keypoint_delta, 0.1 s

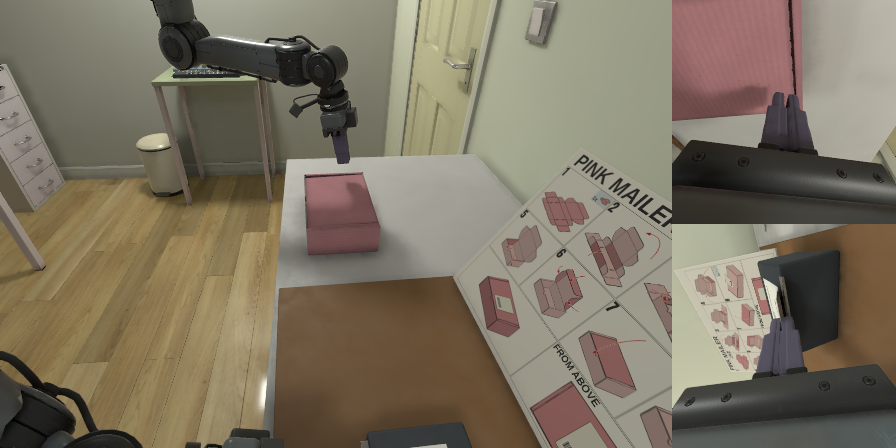R 12 397 122, 93 34 10, -34 94 -4, 0. L 19 371 792, 17 98 1, 19 -4 98, 3. Base. Camera 495, 0 58 81, 100 0 0

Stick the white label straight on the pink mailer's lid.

R500500500499503500502495500 L500500500501500504500500496
